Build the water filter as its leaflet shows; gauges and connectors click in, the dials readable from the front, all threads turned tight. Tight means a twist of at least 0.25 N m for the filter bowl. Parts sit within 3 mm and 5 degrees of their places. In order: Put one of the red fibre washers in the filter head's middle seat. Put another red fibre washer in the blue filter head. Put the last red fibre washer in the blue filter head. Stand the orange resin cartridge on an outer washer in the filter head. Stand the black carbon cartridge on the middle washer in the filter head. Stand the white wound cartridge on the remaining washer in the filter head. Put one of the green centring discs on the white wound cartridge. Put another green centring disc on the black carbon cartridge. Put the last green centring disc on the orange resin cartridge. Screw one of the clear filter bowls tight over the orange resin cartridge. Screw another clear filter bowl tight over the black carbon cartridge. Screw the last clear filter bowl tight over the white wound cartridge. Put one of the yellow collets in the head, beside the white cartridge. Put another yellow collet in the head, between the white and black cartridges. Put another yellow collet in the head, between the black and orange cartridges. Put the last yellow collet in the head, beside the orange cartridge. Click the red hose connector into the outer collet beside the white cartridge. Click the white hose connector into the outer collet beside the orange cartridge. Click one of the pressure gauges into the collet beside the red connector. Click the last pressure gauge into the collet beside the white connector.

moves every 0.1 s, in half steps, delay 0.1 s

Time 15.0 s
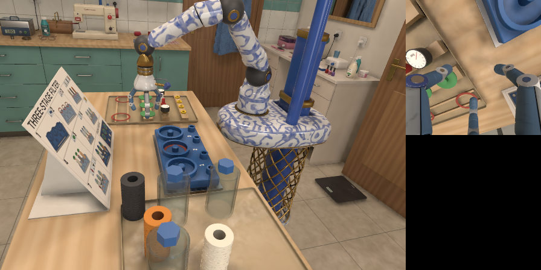C528 R446613512500600500430500428087t500448647i545526647m455526647e520515513

R429506609500498500500e438528538
R429508609e437534543
R431508608501498502500e438538549
R431506608e441544555
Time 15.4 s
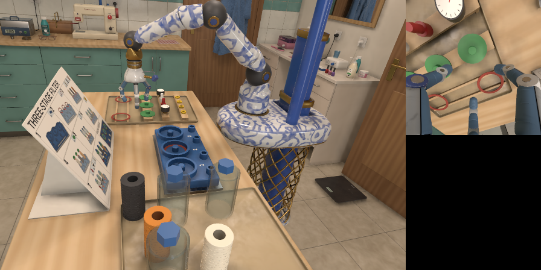C528 R431615535501600500431501427087t500448647i545526647m455526647e506522522

R431506608e439550560
R431508608501498502500e439558564
R432508605
R438510595
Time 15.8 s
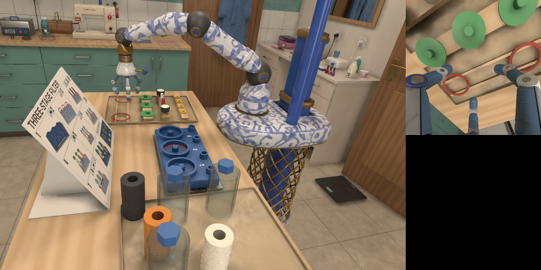C528 R417616558501600500432501426087t500448647i545526647m455526647e493535537

R456520567
R474528537
R489520513
hold
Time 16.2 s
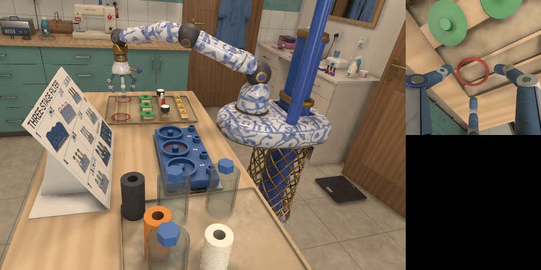C528 R410621568501600500432500426087t500448647i545526647m455526647e487545546

hold
hold
R500500500
R500504500
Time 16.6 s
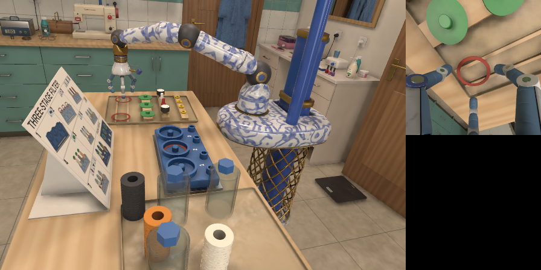C528 R410621568500600500432500426087t500448647i545526647m455526647e488544545

R500520500
R499536498
R499538498
R499532498
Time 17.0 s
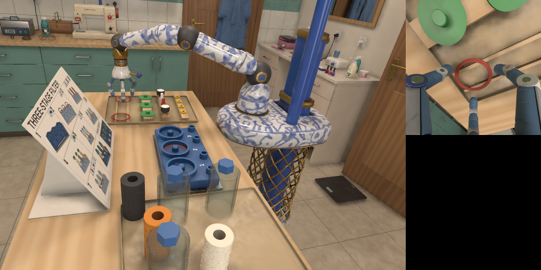C528 R410627568500600500432500427087t500448647i545526647m455526647e487547545

R500518500
hold
R500502500
hold
Rt500503500i498499500m502499500
Rt500505500i496498500m504497500
Rt500505500
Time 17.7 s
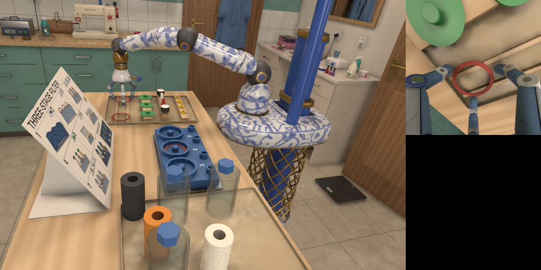C528 R410629568500600500432500427086t500449647i545526647m455526647e486548545

Rt500505500i495498500m504497500
Rt500505500i495498500m504498500
Ri496498500m504498500
Ri496497500m504498500
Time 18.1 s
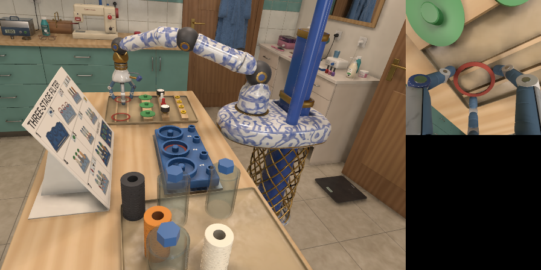C528 R410629568500600500432500426077t500456647i542524646m459523647e486548545

Ri498498500m502499500
Rt500504499i495497499m505497499
hold
Ri495497500
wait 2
R502492499
R502484499
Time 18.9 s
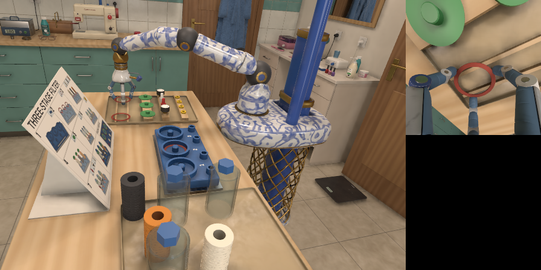C528 R410629568500600500432500427075t500457646i541524647m460523646e486547545

R500474500
R502466499
R512456484
R527448465
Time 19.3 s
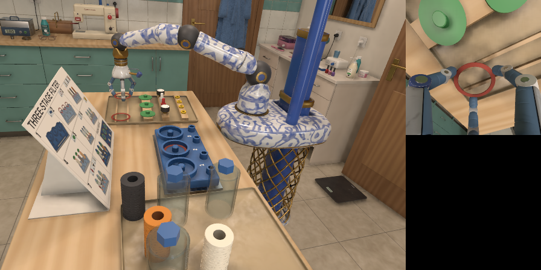C528 R411622567500600500432500426075t500457646i541524647m460523646e488543544

R548460438e541432441
R565476415e553426426
R574484401e561430428
R576484400e566436437
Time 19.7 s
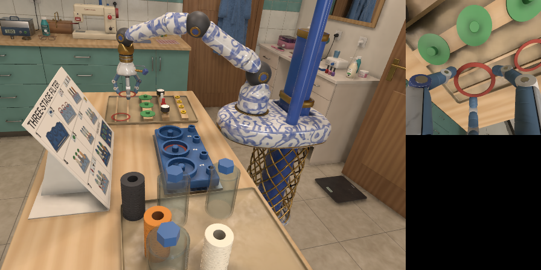C528 R423615550499600500432500427075t500457646i541524647m460523646e499527530

R578486399e565444444
R577486402e565450452
R576486400e566456458
R576486400499498498500e567462464
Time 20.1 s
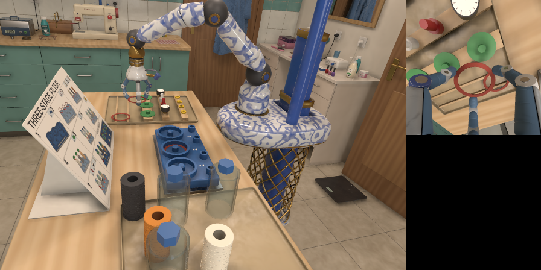C528 R440612529499600501432500427075t500457646i541524647m460523646e514516519

R574488401e564468468
R576488400e564472470
R576490400e561476474
R576492400e558482478
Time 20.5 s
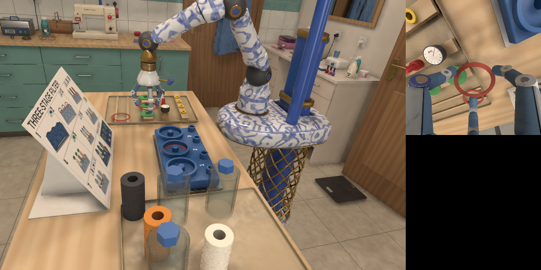C528 R456610507499600500433500426075t500457646i541524647m460523646e528509513

R576494400e555484480
R575494403e550488480
R571494407
R564498416
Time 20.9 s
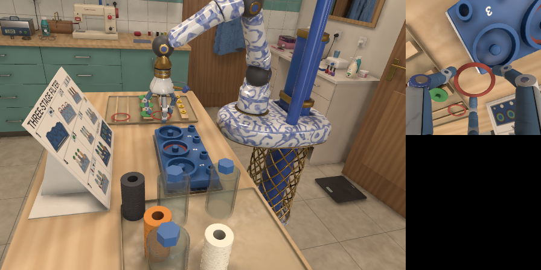C528 R472609486499600500433500426075t500457646i541524647m460523646e540506509

R546512439499500498500i495498499
R525524466
R510518485
hold
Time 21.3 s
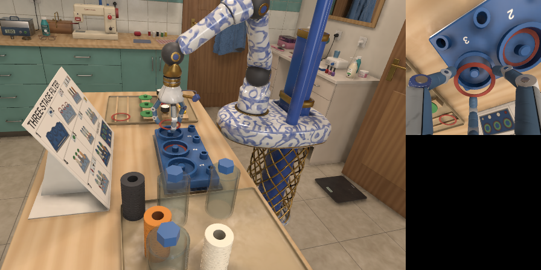C528 R478612477500600500432500426075t500457646i541524646m460523646e543507505

hold
hold
R499508503
R502516504
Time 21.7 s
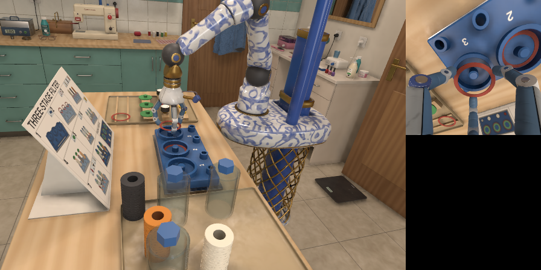C528 R479613477500600500433500426075t500457646i541524646m460523646e542507505

R501518502
R500514500
R498508501
hold
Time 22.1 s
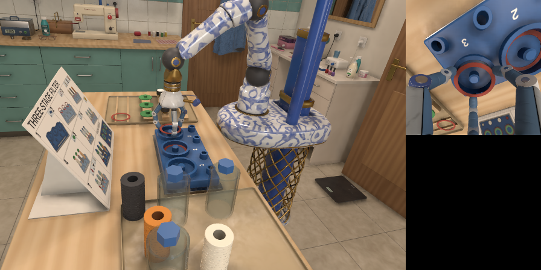C528 R479616477500600500433500426075t500457646i541524646m460523646e541508504

R501500502
hold
R500500500t500502500i496498500m504499500
Rt500501500i499499500m501500500
Rt500499500i501500500m499500500
Rt500499500i501501500m499500500
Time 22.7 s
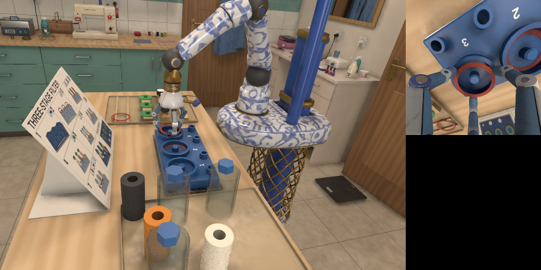C528 R479616478500600500433500426077t500456647i542524646m459523646e541508504

Rt500498500i502501500m498501500
Rt500497500i502502500m498501500
Rt500493500i504503500m495503500
Ri503502500m496502500
Ri501500500m498502500
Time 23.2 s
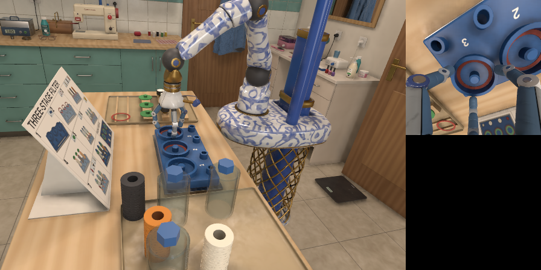C528 R479616478500600500433500426087t500450647i545527646m455525646e541508504

hold
R498496501
R496478505500494500500
R486464512500486500500
R458472532500474500500
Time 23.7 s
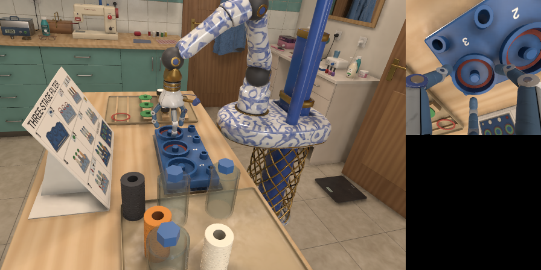C528 R478613478500600500435500424088t500448647i545526646m455526646e541507507

R424490552500462500500
R404504567500454500500
R395510575500448500500e427530512
R394512577500444500500
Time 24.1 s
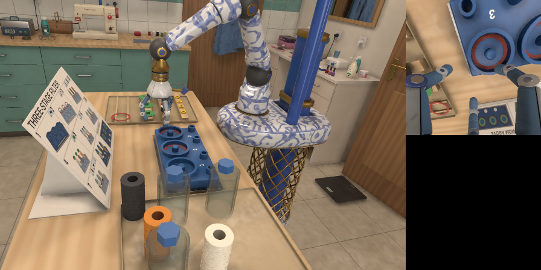C528 R461611490500600500460500408088t500448647i545526646m455526646e528511510

R393514576501442502500
R392512578499444503500
R394514577499446503500
R398514573501450502500
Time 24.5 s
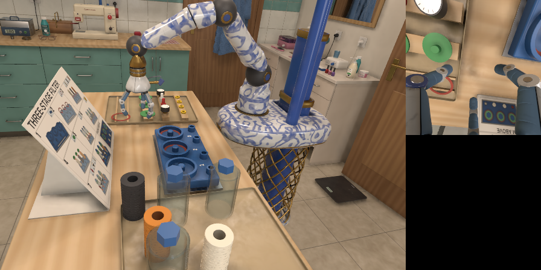C528 R439614507501600500501500400088t500448647i545526646m455526646e510520517

R406516566501458502500
R433524548499470503500
R462530527499482503500
R484522509
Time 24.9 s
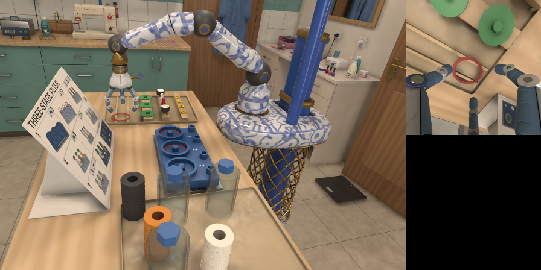C528 R422619519501600500528500404088t500448647i545526646m455526646e498531524

R496508502
hold
hold
R500500500500498500500
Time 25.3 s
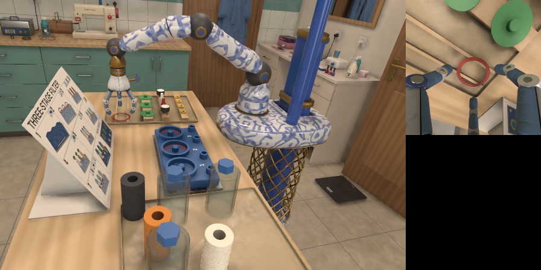C528 R421620520500600500530500405088t500448647i545526646m455526646e498531524

hold
R499510498500500500500
R501530497
R501540497e493516490
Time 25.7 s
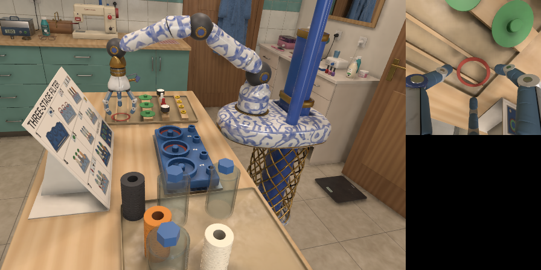C528 R421622520500600500531500405088t500448647i545526646m455526646e497533524

R500538500e493516490
R500528500
R500512500
hold
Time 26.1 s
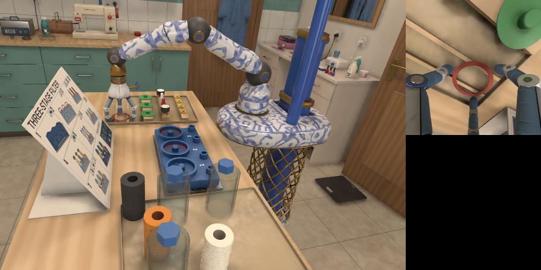C528 R421629519500600500530500405088t500448647i545526646m455526646e496535523

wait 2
Rt500503500i497499500m503498500
Rt500505500i495497500m504497500
Rt500505500
Rt500505500i495497500m505497500
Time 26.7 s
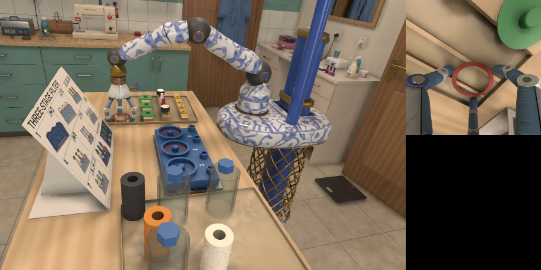C528 R421629519500600500530500405081t500452647i542524646m457524646e496535523

Rt500505500i496497500m505498500
Ri496498500m505498500
Ri496497500m504498500
Ri495497500
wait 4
R500500500
R500492500
R500482500
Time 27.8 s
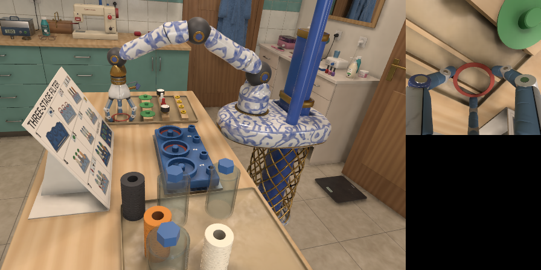C528 R421629519500600500530500405076t500455647i540523647m460523646e496535523

R500470500
R503464496
R515456481
R533452460
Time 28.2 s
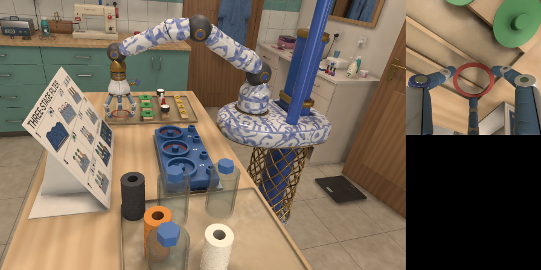C528 R421623519500600500530500405076t500455647i540523647m460523646e499531523

R553460430
R569474408
R578482399e559464453
R578484399
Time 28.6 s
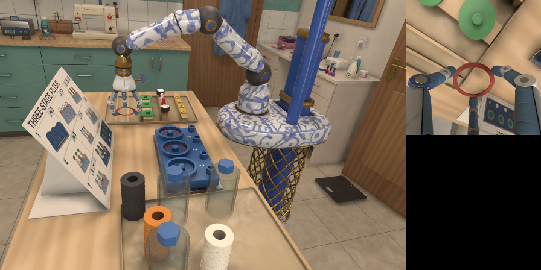C528 R433615503499600500530500405076t500455647i540523647m460523646e510522515

R578484397
R578486399
R577488397
R577490397
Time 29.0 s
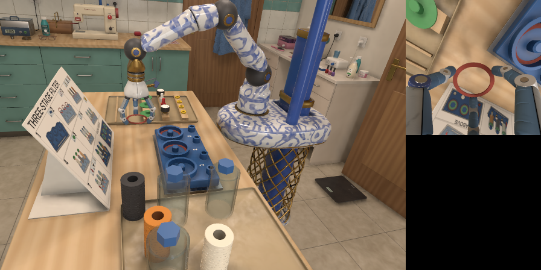C528 R450612480500600500530500405076t500455647i540523647m460523646e522517507

R578492399e545496462
R578492399e545500462
R578492397e541504462
R576492400e536508465
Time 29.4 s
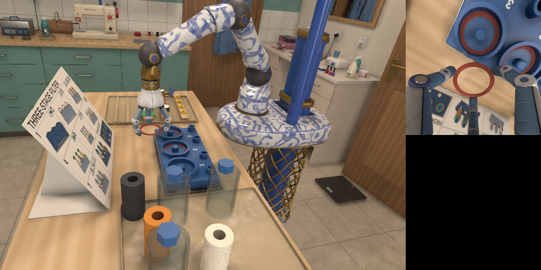C528 R467610458500600500530501405076t500455647i540523647m460523646e531517499

R578492397e535514463
R576494400e532518462
R574494401e529522462
R568498411e526526463
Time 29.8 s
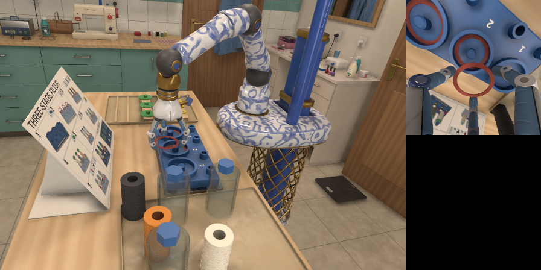C528 R483609436500600501530501405076t500455647i540523647m460523646e538520490

R549512435
R528522462
R510516485
Ri497497500m503497500
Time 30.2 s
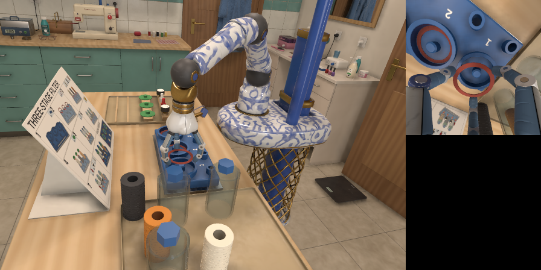C528 R492611424500600501530501405076t500455647i540523647m460523646e540525485

R500500500498500501500
R498500501
hold
hold
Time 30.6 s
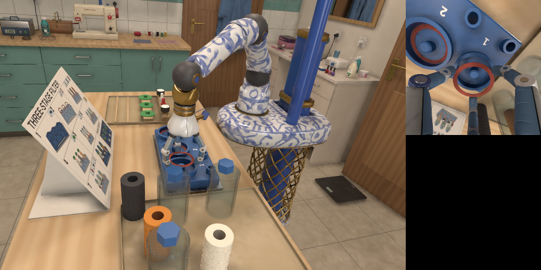C528 R492612424500600500530500405076t500455647i540523647m460522647e540525485

hold
R503508501
R505516502
R504518500
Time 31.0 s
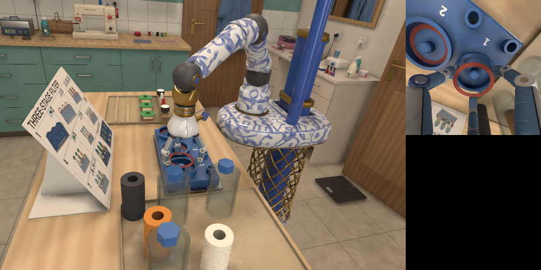C528 R493614424500600500530500405076t500455647i540523647m460522647e541525485

R500516500
R500510500
R501504502
hold
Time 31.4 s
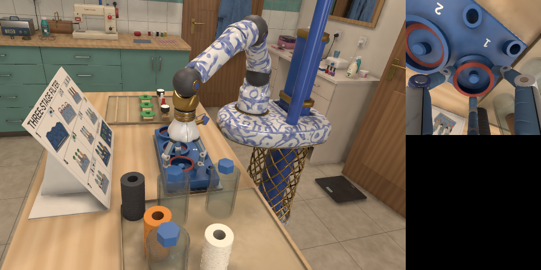C528 R493616424500600500530500405076t500455647i540523647m460522647e540526485

hold
Ri497498500m502499500
Rt500501500i499499500m501500500
Rt500499500i501500500m499500500
Rt500498500i501501500m499501500
Rt500498500i502501500m498501500
Rt500497500i503502500m498501500
Rt500495500i505503500m496502500
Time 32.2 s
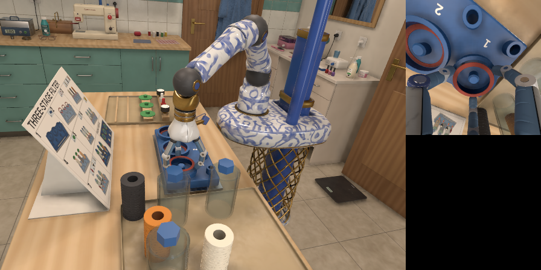C528 R493616424500600500530500405079t500452647i541524647m458523647e540525485

Ri505503500m497502500
Ri502501500
hold
R500494500
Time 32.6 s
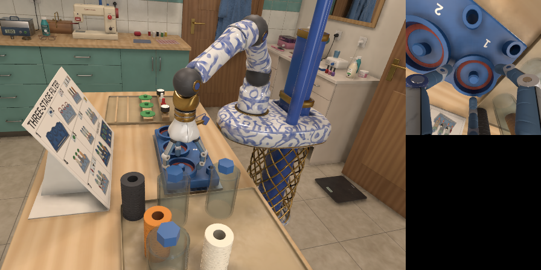C528 R493616424500600500530500405088t500448647i546526647m455525647e540525485

R500470500m500501500
R500444500
R498434501
R498436501
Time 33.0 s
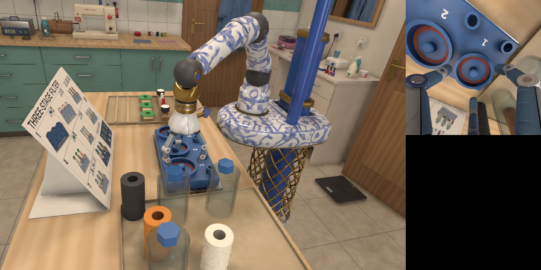C528 R493606424500600500530500405088t500448647i546526647m455526647e541523487

R500460500
hold
hold
hold
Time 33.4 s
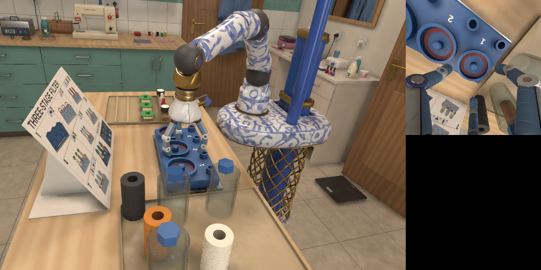C528 R493601424500600500530500405088t500448647i546526647m455526647e541522488

R501498502
R501490502e504492498
R500474500e504476498
R500458500e502462499
R500448500e500456500
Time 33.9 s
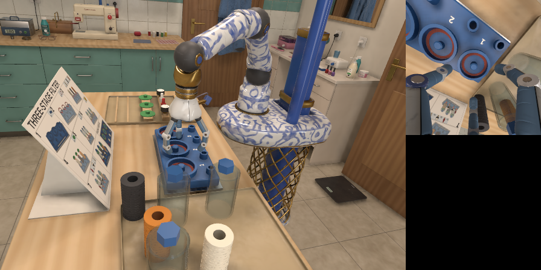C528 R493597424500600500530500405088t500448647i546526647m455526647e542517488

R500450500e498458501
R500458500e498460501
R500462500e500460500
R500472500e501462497
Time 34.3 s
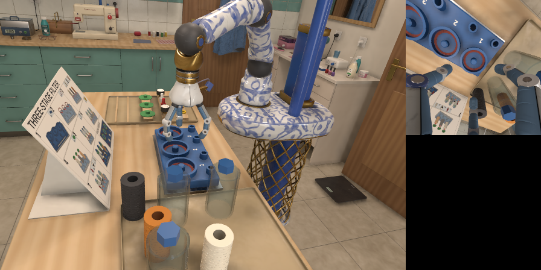C528 R493587424500600500530500405088t500448647i546526647m455526647e541508488

R500486500e501476497
hold
hold
hold
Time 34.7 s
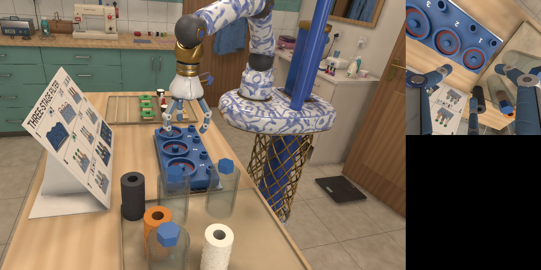C528 R493585424500600500530500405088t500448647i546526647m455526647e542505488

hold
hold
B500502500
B500507500
B500513500
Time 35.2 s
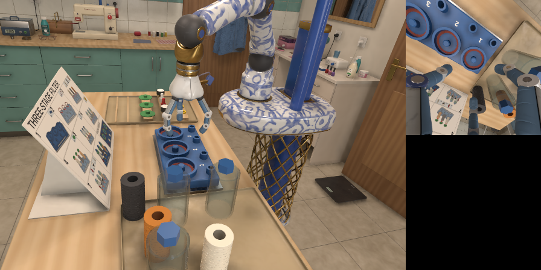C528 R493584423500600500530500405088t500448647i546526647m455526647e542505486

B500517500
B500521500
B499526500
B499531500
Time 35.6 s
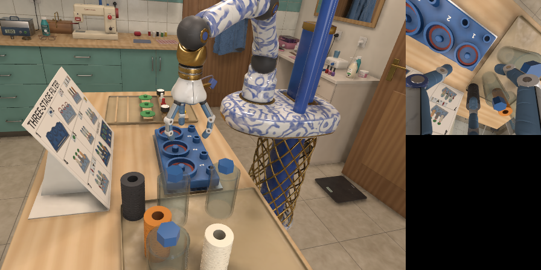C528 R496584414500600500530500405088t500448647i546526647m455526647e544505478

B500535500
B500538500
B499541500
B499543500
